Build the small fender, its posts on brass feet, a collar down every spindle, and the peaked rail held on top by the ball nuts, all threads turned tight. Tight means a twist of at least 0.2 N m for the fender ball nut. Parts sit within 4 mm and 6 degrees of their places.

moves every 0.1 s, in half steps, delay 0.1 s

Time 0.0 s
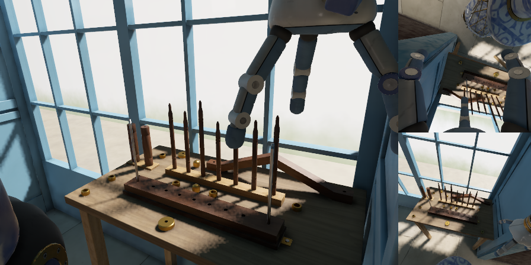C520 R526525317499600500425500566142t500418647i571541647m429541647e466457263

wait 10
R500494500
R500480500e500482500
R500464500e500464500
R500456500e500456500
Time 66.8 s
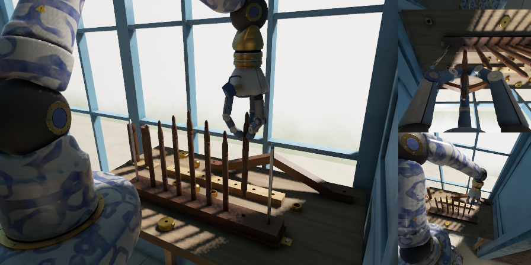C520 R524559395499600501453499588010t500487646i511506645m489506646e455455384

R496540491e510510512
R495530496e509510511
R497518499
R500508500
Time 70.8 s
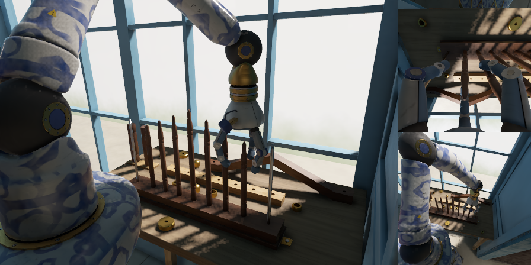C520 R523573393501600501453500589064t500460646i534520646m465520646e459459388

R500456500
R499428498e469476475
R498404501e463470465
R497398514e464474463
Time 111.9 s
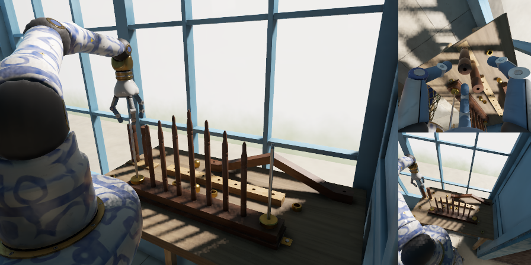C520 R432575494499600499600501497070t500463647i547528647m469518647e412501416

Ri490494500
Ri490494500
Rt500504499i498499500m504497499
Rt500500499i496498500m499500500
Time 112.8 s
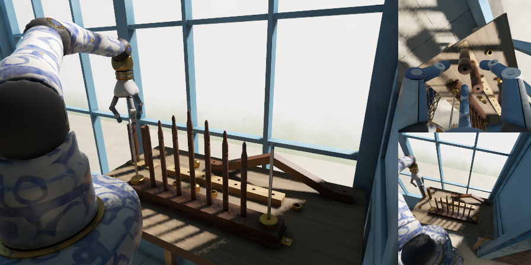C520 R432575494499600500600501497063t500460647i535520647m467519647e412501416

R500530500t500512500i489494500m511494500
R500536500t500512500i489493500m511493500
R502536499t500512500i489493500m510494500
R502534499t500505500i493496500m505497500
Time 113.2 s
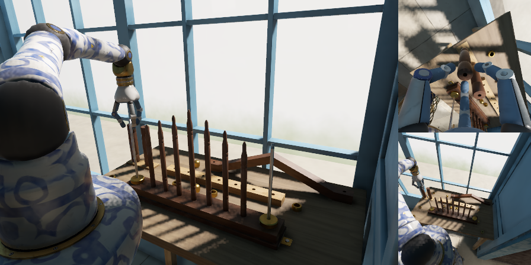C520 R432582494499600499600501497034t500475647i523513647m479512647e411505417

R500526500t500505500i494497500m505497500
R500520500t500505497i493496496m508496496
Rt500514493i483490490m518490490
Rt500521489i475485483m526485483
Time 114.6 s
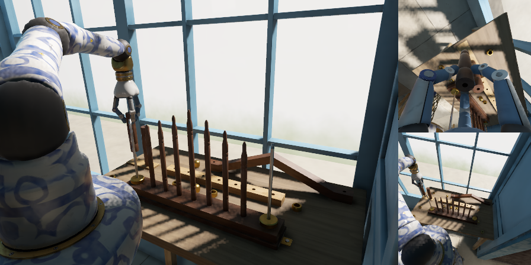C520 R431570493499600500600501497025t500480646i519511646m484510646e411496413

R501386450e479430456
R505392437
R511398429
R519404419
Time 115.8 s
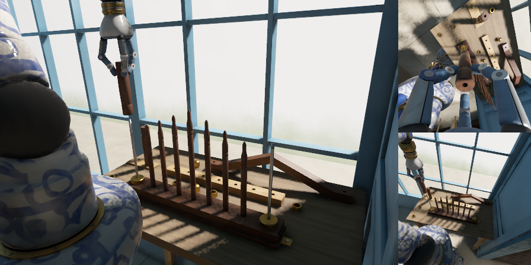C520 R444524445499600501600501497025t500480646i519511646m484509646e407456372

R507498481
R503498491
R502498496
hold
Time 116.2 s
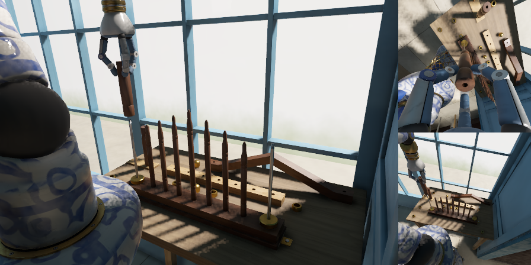C520 R445524441500600500600500497025t500480646i519511646m484509646e407455370

hold
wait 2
R500502500
R500506500501500502500
R500510500
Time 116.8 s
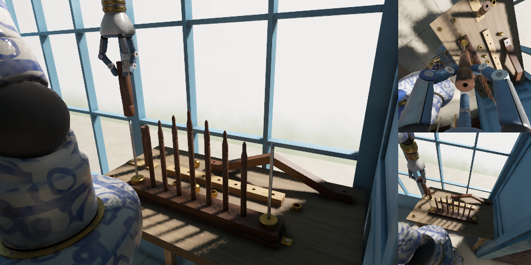C520 R445524441500600500600500497025t500480646i519511646m484509646e407455370

R502510499m524484484
R500510500
R500512500501500502500
R500512500
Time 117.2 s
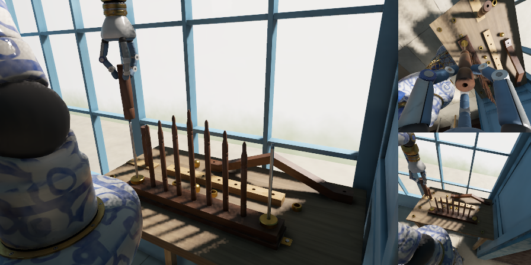C520 R446527441499600500600501497025t500480646i519511646m484509646e407455370

R500510500
R499510498
R499510498
R500506500
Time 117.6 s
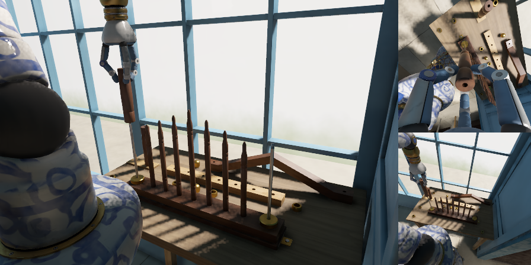C520 R445529441498600500600502497025t500480646i519511646m484509646e407455370

hold
R502500499
Ri475482483
hold
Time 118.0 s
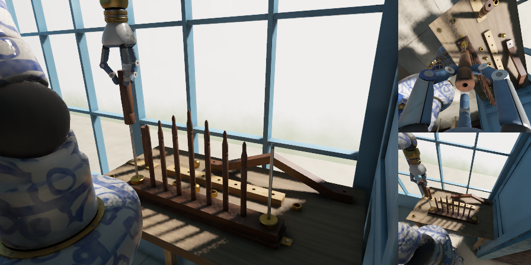C520 R446530441498600500600502497025t500480646i519511646m484509646e407455370

R500512500
R500530500
R500550500
R500568500e485516521
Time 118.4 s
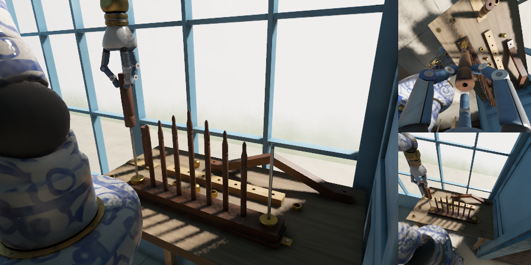C520 R446535441498600500600502497025t500480646i519510646m484509646e406456372

R500582500e482522528
R500590500
R500592500
R500592500
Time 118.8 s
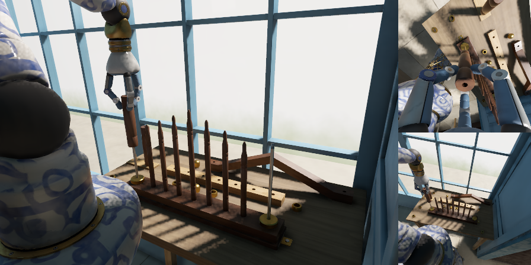C520 R446553441498600500600502497025t500479646i519510646m484509646e403461379

R500586500502500499500
R502576499e491528534
R502558499
R500542500
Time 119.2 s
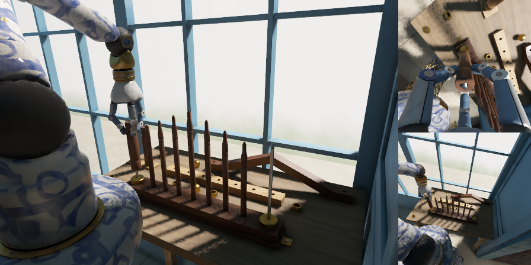C520 R446571441499600500600501497025t500479646i519510646m484509646e402467387

R500524500
Rm523483484
hold
hold
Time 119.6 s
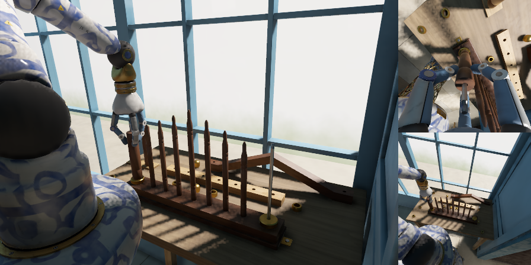C520 R446576441499600501600501497025t500479646i519510646m484509646e402469388

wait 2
Rt500515493i483488490m516489491
Rt500504498i496497498m504497498
Rt500499500i501500500m499500500
Rt500499500i501501500m499501500
Rt500499500i501501500m499501500
Rt500498500i501501500m498501500
Rt500493500i505503500m493504500
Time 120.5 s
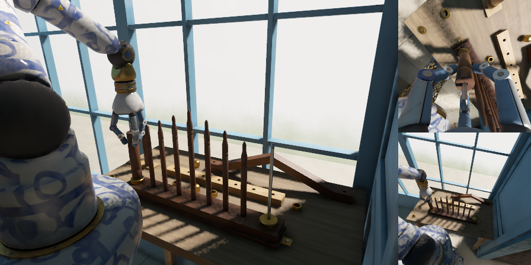C520 R446576441499600501600501497031t500476647i522512647m481511647e402468388

Rt500488500i510506500m488507500
Rt500486500i512507500m486508500
hold
hold
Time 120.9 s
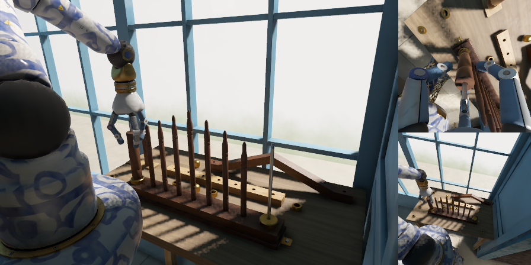C520 R446576441499600501600501497059t500462647i533518647m468518647e402468388

hold
R500494500
R500478500
R500464500
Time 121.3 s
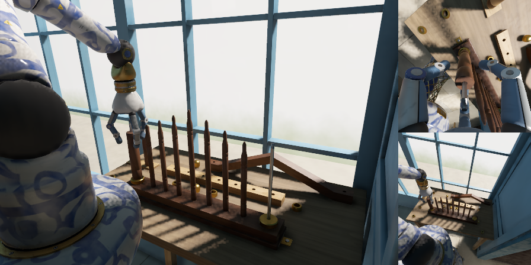C520 R446574441499600501600501497063t500460647i534519647m466520647e402467387

R499456498
R501454502
R505466511
R509480525
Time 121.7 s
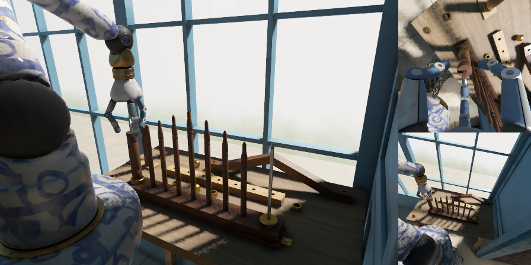C520 R446565442499600501600501497063t500460647i535519647m466520647e403464384

R514486551
R516488576e509538554
R515494600
R507502614499500498500
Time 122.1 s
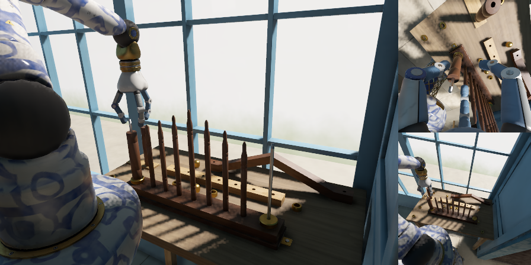C520 R449562457499600500600501497063t500460647i535519647m466520647e405472395

R499512617
R491522608
R487530587
R490534561
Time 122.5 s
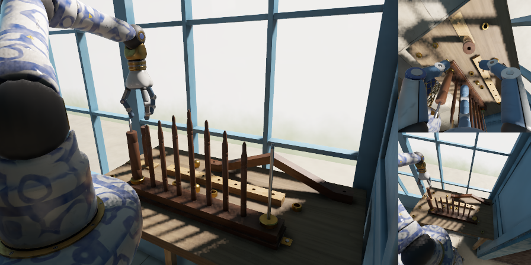C520 R447567480499600499600500497063t500460647i535519647m466520647e412487409

R491536534
R496534517e499526513
R499526506
R498518501
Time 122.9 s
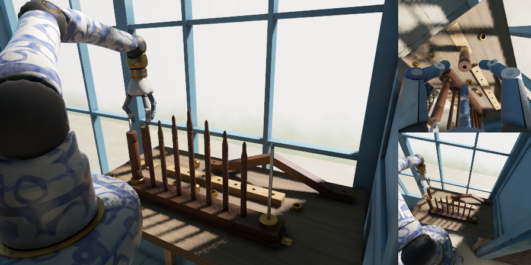C520 R446574485499600499600501497063t500460647i535519647m466520647e413493413

R500508500
hold
hold
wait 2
R499508498t500504500i496498500m504498500
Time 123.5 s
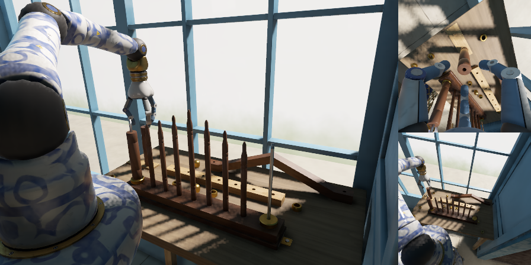C520 R446575485499600500600501497063t500460647i535519647m466520647e413493413

R499518498t500510500i491495500m509495500
R500528500t500512500i489494500m511494500
R502536499t500512500i489494500m511494500
R502536499t500512500i488494500m511494500
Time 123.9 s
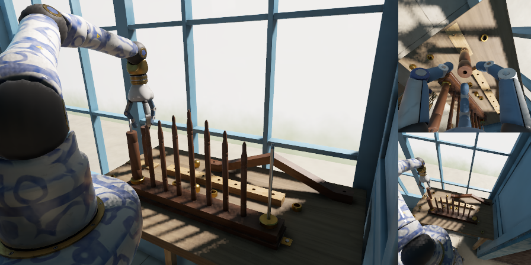C520 R446580485499600500600501497043t500471647i526514647m475515647e413495414

R500534500t500503499i496498499m504498499
R500526500t500510496i487493494m512493494
R502518499t500516493i480488489m520488489
R502510499t500520491i476486486m523487487
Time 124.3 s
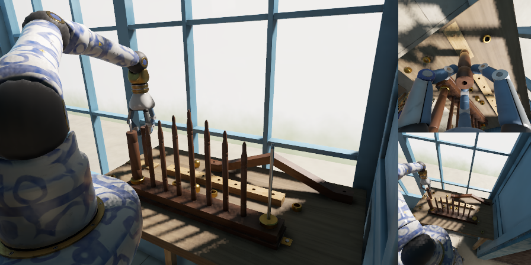C520 R446586485499600500600501497026t500479646i518511646m482510645e413498415

Rt500521490i475485485m524486486
R500508500
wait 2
R502506499
R502492499
R500474500
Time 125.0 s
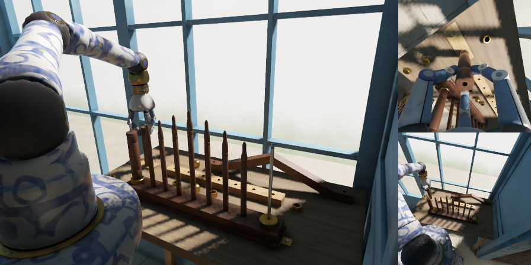C520 R446586484499600500600501497025t500480646i518510646m483510645e413497415

R500456500t500518492i478486487m521487488
R501450497t500514494i482488490m517490491e496482491
R505460492
R509472485t500517492i479487488m519488489
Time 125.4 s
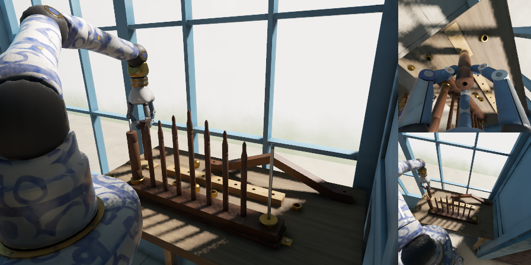C520 R447577484499600500600501497025t500479646i518510646m483510646e413494413

R520474465t500519491i477486486m522487487
R532472446t500521489i475485484m524486485
R544466429
R554460415
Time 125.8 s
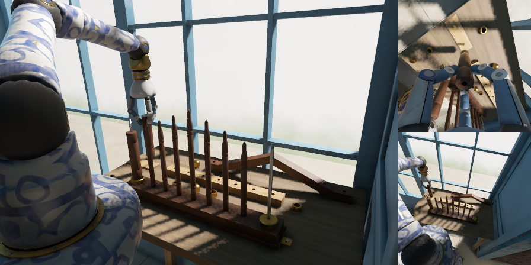C520 R452572476499600500600501497025t500480646i518510646m483510645e412484407

R561456406e503440457
R567452402e508444457
R570450402
R571448404
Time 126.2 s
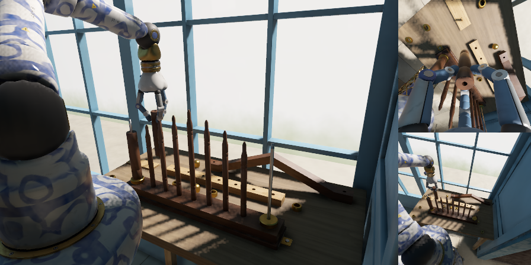C520 R465562456499600501600501497025t500480646i518510646m483510645e414470397

R575444409
R578442414
R585438421e535466470
R589434428
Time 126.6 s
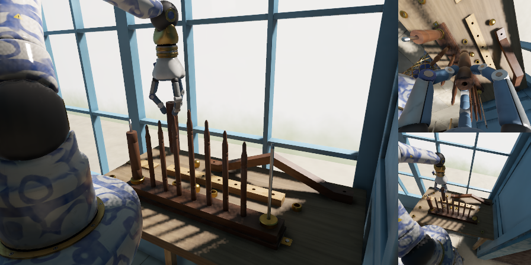C520 R482550437499600501600501497025t500480646i518510646m483510645e422460388

R593434438
R598434441
R599440439
R596448431e554496496
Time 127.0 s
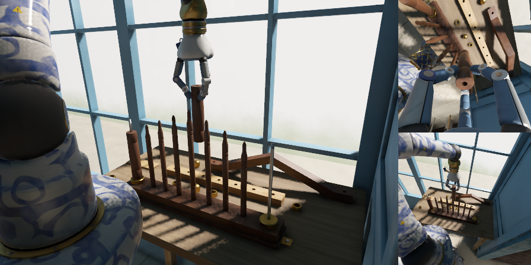C520 R502536423499600501600501497025t500480646i518510646m483510645e434456385

R590458418e551496494
R585466410
R580474406
R575478406
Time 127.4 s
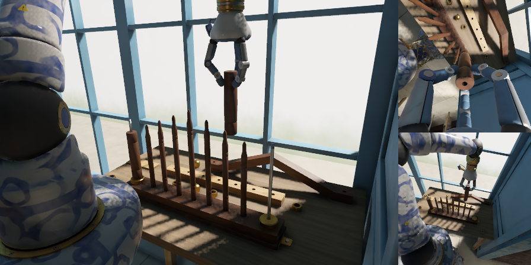C520 R521527405499600501600501497025t500480646i518510646m483510645e446455382

R564484415
R550488430i475484484m523485485e536504493
R534492449
R522496467
